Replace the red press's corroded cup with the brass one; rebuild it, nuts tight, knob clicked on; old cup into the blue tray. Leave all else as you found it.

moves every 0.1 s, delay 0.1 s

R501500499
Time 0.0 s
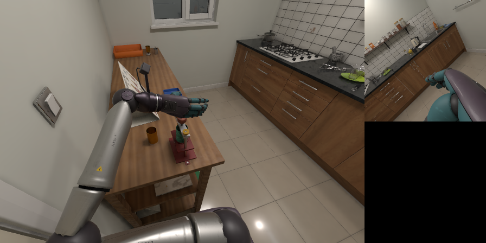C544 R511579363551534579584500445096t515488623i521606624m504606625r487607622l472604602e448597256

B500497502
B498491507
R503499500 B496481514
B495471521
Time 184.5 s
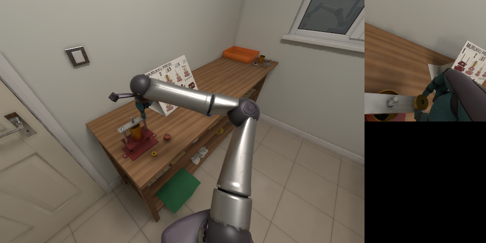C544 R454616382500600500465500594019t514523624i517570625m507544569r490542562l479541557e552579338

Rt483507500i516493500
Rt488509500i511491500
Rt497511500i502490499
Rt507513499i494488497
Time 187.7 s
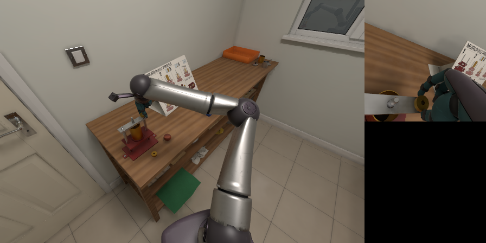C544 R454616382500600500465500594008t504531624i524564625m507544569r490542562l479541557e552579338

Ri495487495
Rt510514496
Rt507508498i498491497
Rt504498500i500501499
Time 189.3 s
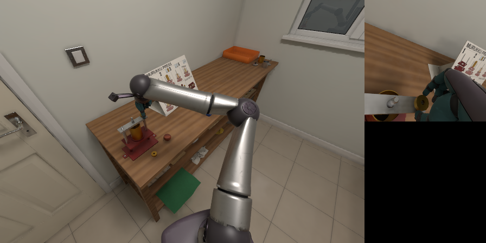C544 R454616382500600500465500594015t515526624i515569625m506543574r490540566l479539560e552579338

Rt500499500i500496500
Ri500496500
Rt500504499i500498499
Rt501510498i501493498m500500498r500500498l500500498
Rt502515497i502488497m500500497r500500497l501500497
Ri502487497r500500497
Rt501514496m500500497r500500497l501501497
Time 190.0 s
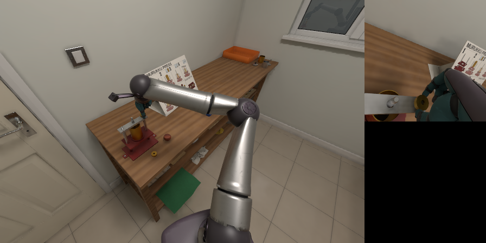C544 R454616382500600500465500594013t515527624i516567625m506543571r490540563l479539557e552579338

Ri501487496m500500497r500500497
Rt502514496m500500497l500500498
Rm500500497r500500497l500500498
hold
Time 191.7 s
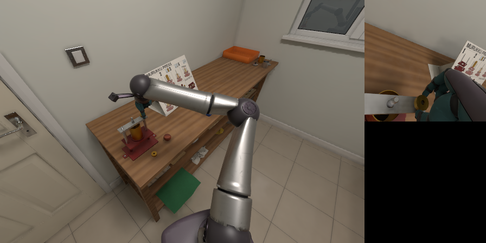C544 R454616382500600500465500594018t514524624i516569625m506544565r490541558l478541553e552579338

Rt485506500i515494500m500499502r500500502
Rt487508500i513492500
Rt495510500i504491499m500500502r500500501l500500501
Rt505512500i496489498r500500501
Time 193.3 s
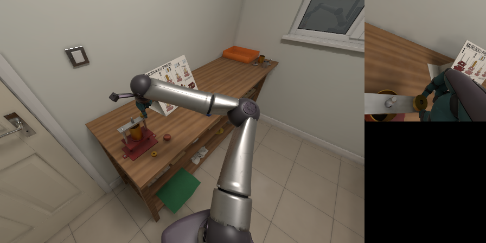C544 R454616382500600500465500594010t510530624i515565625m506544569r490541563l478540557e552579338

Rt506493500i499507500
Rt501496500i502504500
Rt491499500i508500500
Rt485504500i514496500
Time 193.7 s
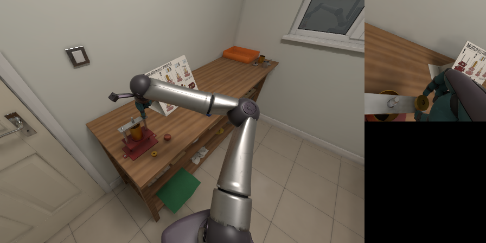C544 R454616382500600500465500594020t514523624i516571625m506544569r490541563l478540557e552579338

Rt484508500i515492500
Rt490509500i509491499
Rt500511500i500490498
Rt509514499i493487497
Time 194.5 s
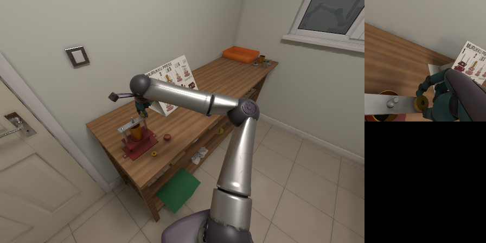C544 R454616382500600500465500594003t501534624i529561625m506544569r490541563l478540557e552579338

Rt514509497i492489495
Rt515510497i492489495
Rt515512496i493488495
Rt515513496i493487495
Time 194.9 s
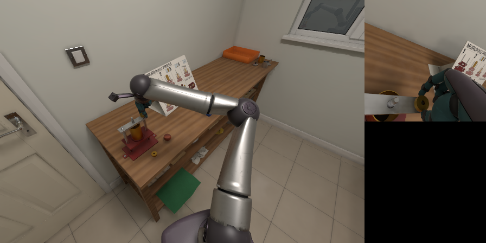C544 R454616382500600500465500594009t506531624i520565625m506544569r490541563l478540557e552579338

Rt515514496
hold
Rt508495501i499503501
Rt507492501i499507501
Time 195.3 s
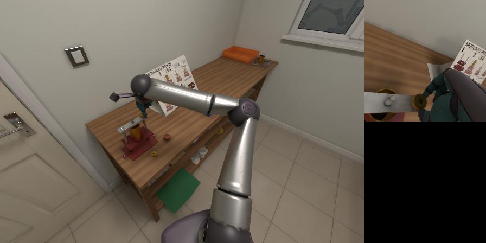C544 R454616382500600500465500594009t510530624i515565625m506544569r490541563l478540557e552579338

Rt505492500
Rt496497500i505503500
Rt487502500i512498500
Rt483507500i516493500
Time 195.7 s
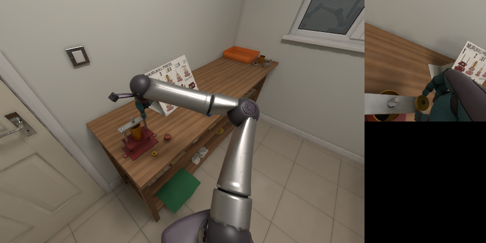C544 R454616382500600500465500594018t506524625i524569626m506544569r490541563l478540557e552579338

Rt487509500i512491500
Rt497510500i504491499
Rt507513499i496488497
Rt512515498i492486495
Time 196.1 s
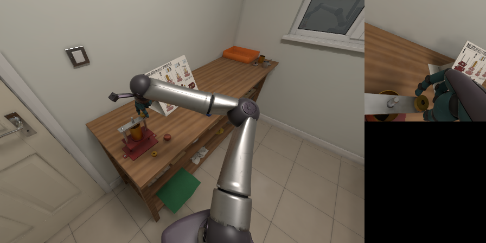C544 R454616382500600500465500594003t499534625i531560625m506544569r490541563l478540557e552579338

Rt513509499i493488496
Ri493489496
Rt513508499i493489496
Rt514509498i492489495
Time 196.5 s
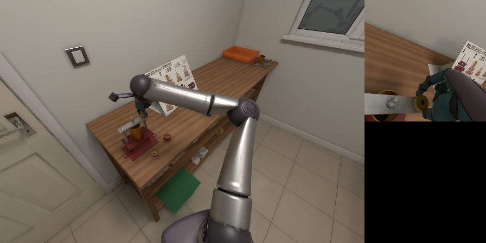C544 R454616382500600500465500594004t501533624i528561625m506544569r490541563l478540557e552579338

Rt515509497i492489495
Rt515511496i492488495
Rt515512496i493487495
Rt516513496i495486495
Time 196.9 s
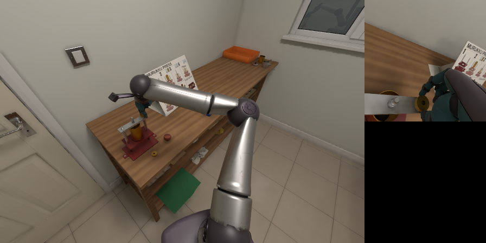C544 R454616382500600500465500594009t506530624i519565625m506544569r490541563l478540557e552579338

Rt514514496
Rt509497500i498502500
Rt507494500i498506500
Rt506493500i498506500
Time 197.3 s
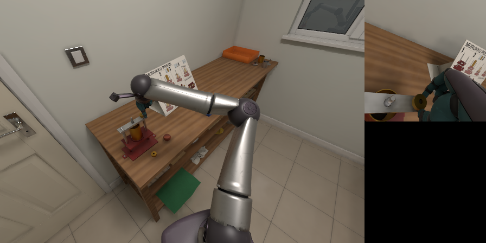C544 R454616382500600500465500594016t515525624i515569625m506544569r490541563l478540557e552579338

Rt499496500i502504500
Rt490500500i510500500
Rt483505500i515495500
Rt484509500i515492500
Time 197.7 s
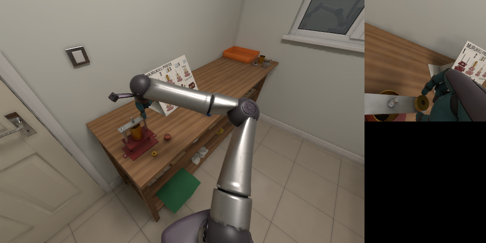C544 R454616382500600500465500594017t505525624i525569625m506544569r490541563l478540557e552579338

Rt492509500i507491499
Rt503512500i498489498
Rt511514499i493486496
Rt512514499i492486496
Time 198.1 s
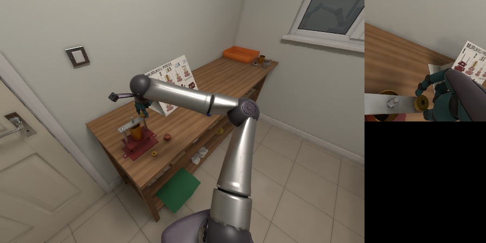C544 R454616382500600500465500594002t500535624i530560625m506544569r490541563l478540557e552579338

Rt513508500i493489497
Rt513508499i493489496
Rt514508498i493489495
Rt514509497i492489495
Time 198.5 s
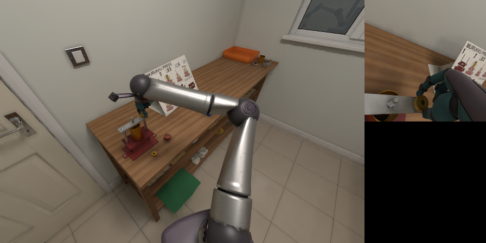C544 R454616382500600500465500594005t502533624i528562625m506544569r490541563l478540557e552579338

Rt515510496i492488495
Rt515512496i493487495
Rt515513496i494486495
Rt514514496
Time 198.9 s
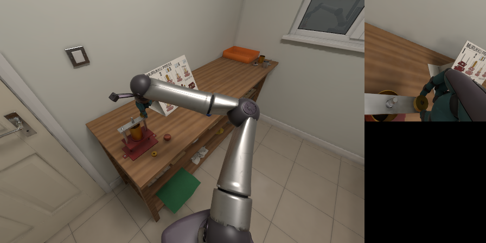C544 R454616382500600500465500594009t508530624i516565625m506544569r490541563l478540557e552579338

hold
Rt507495500i499504500
Rt507492500i499507500
Rt504493500i500507500
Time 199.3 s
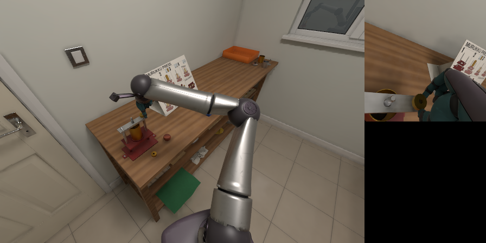C544 R454616382500600500465500594017t515525624i515569625m506544569r490541563l478540557e552579338

Rt495498500i507503500
Rt486503500i514497500
Rt483507500i515492500
Rt488509501i510491500
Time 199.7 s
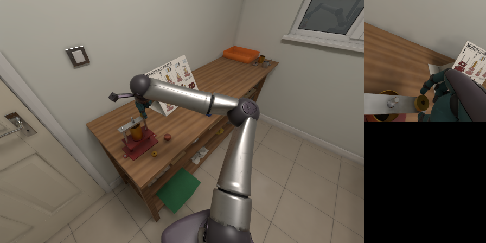C544 R454616382500600500465500594012t499528624i530565625m506544569r490541563l478540557e552579338

Rt499510500i502490499
Rt509514499i495487497
Rt512515498i492486495
Rt513508500i493489497
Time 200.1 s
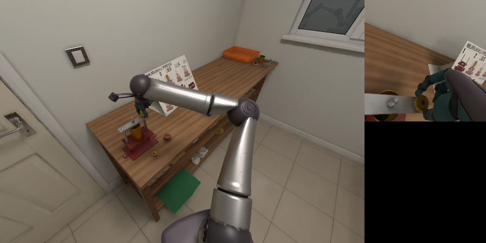C544 R454616382500600500465500594002t500536624i531560625m506544569r490541563l478540557e552579338

Rt513508499i493489496
Ri492489496
Rt514509498i492489495
Rt515509497i492488495
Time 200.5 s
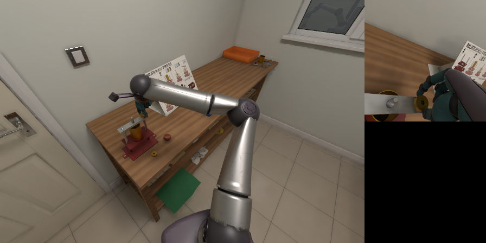C544 R454616382500600500465500594005t501534624i526563625m506544569r490541563l478540557e552579338

Rt516510497i493488495
Rt517511496i494487495
Rt516511496i496487495
hold
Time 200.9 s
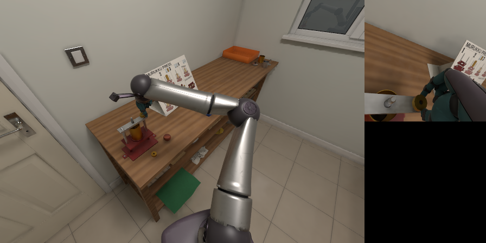C544 R455616383500600500466500594005t507533623i516563624m506544569r490541563l478540557e552579338

Rt510493501i498504500
Rt509490502i499507501
Rt507491501i499507500
Rt498497500i504503500
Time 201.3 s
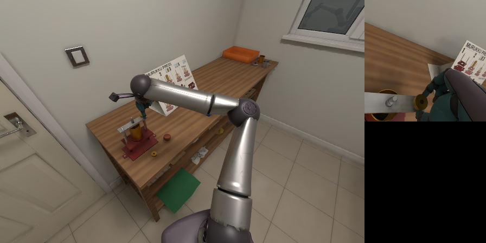C544 R454616382500600500465500594018t516524624i515570625m506544569r490541563l478540557e552579338

Rt488501500i511499500
Rt483506500i515494500
Rt485509500i513492500
Rt494510500i505491499
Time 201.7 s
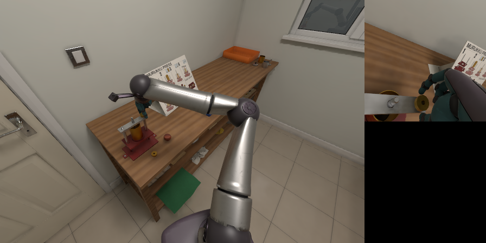C544 R454616382500600500465500594010t497529624i532564625m506544569r490541563l478540557e552579338

Rt505512500i497489498
Rt511514499i492486496
Rt514509500
Rt513508499
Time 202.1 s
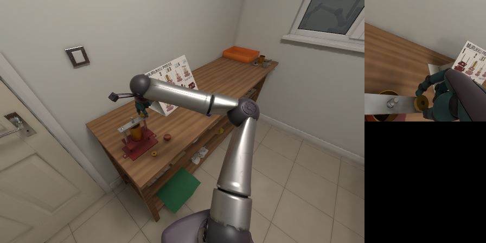C544 R454616382500600500465500594002t500535625i529561625m506544569r490541563l478540557e552579338

Ri494489496
Rt513509497i493489495
Rt514510497i492489495
Rt515511496i492488495
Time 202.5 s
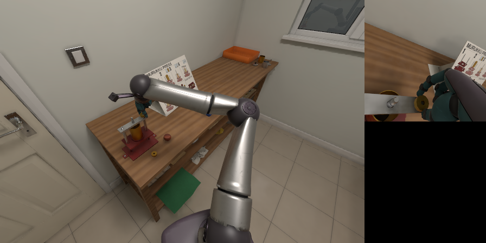C544 R454616382500600500465500594007t503532624i526563625m506544569r490541563l478540557e552579338

Rt515512496i492488495
Rt515513496
Ri497486496
Rt509497500i497502500
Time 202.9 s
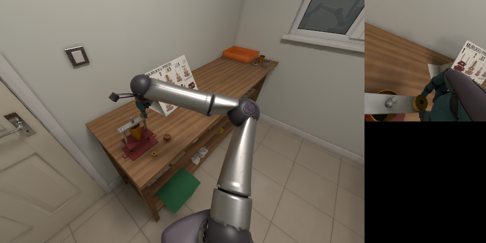C544 R454616382500600500465500594010t508530624i516565625m506544569r490541563l478540557e552579338

Rt508495500i497504500
Rt507493500i498506500
Rt500496500i501504500
Rt491499500i508501500
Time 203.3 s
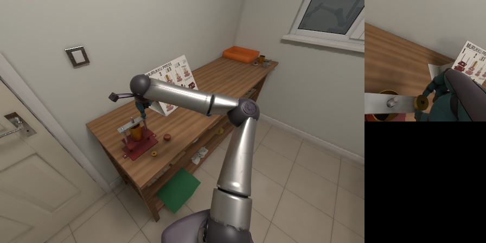C544 R454616382500600500465500594020t514523624i516571625m506544569r490541563l478540557e552579338

Rt485504500i515496500
Rt484508500i516492500
Rt491509500i509491499
Rt501511500i500489498
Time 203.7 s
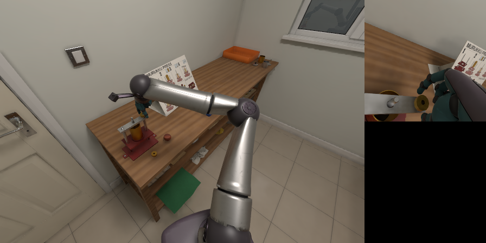C544 R454616382500600500465500594007t497531624i532562625m506544569r490541563l478540557e552579338

Rt509514500i493487497
Rt512514499i492486496
Rt513508500i493489497
Rt512508499i493489496
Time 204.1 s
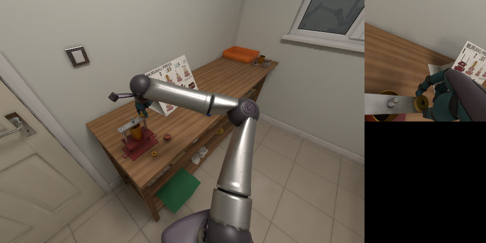C544 R454616382500600500465500594003t501534625i529561625m506544569r490541563l478540557e552579338

Rt513508498i493489495
Rt513510497i492489495
Rt514511496i492489495
Rt515512496i493488495
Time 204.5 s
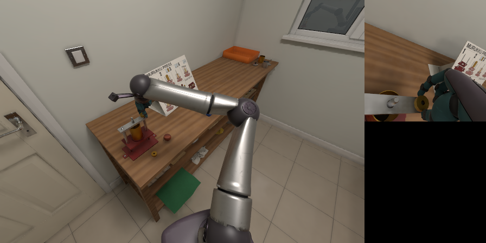C544 R454616382500600500465500594007t503532624i524564625m506544569r490541563l478540557e552579338

Rt516513496i494487495
hold
Rt513514496
Rt509495500i498503500
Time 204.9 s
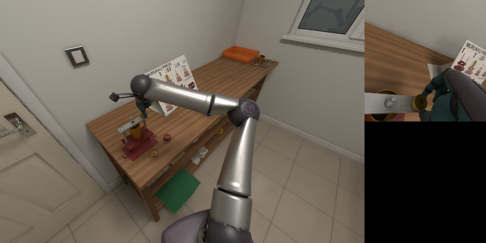C544 R454616382500600500465500594008t510531624i516564625m506544569r490541563l478540557e552579338

Rt507492500i498507500
Rt505493500
Rt496497500i505503500
Rt487502500i512498500
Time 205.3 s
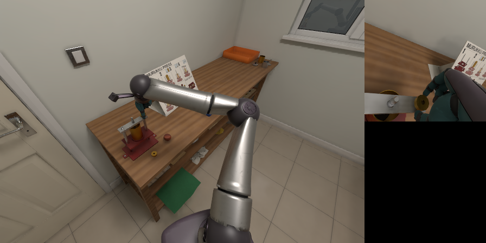C544 R454616382500600500465500594019t514523624i516571625m506544569r490541563l478540557e552579338

Rt483507500i516493500
Rt487509500i512491500
Rt497510500i504490499
Rt506513500i495488498
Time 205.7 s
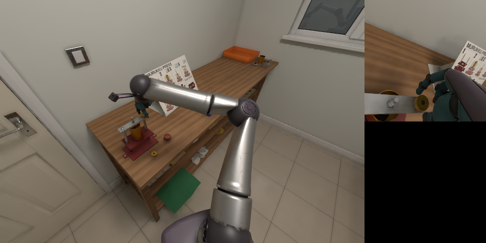C544 R454616382500600500465500594006t498532624i532562625m506544569r490541563l478540557e552579338

Rt512514499i492486496
Rt513509500i493488497
Rt513508499i494489496
Rt513508498i493489495
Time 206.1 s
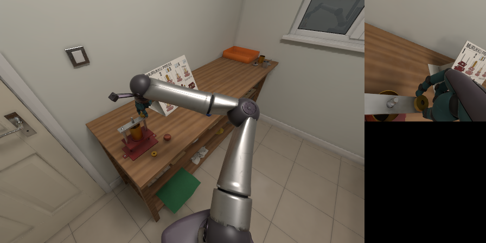C544 R454616382500600500465500594003t502534625i530561625m506544569r490541563l478540557e552579338

Rt513509498i492489495
Rt514510497i492489495
Rt514511496i492488495
Rt515512496i493487495
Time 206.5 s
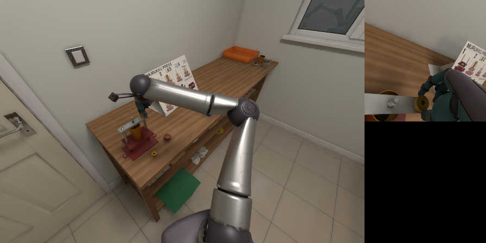C544 R454616382500600500465500594009t505531624i521565625m506544569r490541563l478540557e552579338

Rt515514496
Rt514514496i498486496
Rt509497500i498502500
Rt508494500i498505500
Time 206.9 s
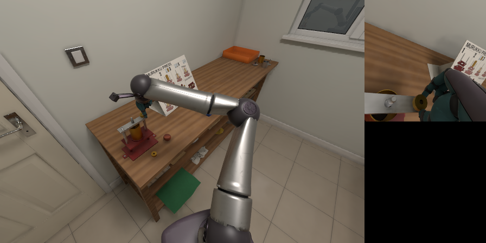C544 R454616382500600500465500594012t511528624i515566625m506544569r490541563l478540557e552579338

Rt506493500i499506500
Rt499496500i502504500
Rt490500500i510500500
Rt484505500i515495500
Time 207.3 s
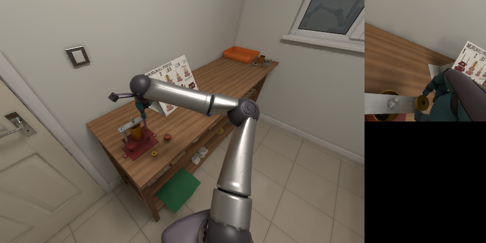C544 R454616382500600500465500594019t509524624i522570625m506544569r490541563l478540557e552579338

Rt484509500i514492500
Rt492509500i507491499
Rt503512500i498489498
Rt511514499i493486496
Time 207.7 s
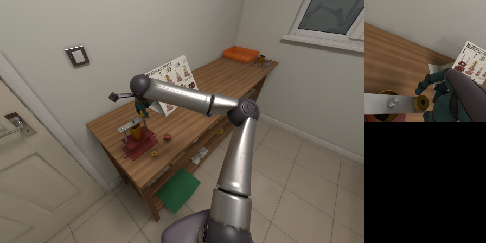C544 R454616382500600500465500594003t499535624i531560625m506544569r490541563l478540557e552579338

Rt512514498i492486495
Rt513508499i493489496
Ri493489496
Rt514508498i493489495
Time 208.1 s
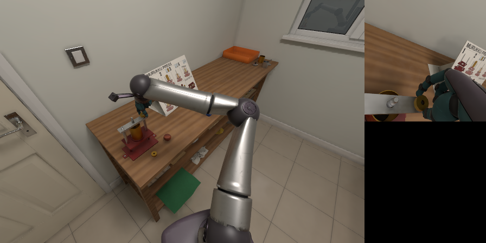C544 R454616382500600500465500594003t501534624i528561625m506544569r490541563l478540557e552579338

Rt515509497i493489495
Rt515510497i492488495
Rt516510497i492488496
Rt517511497
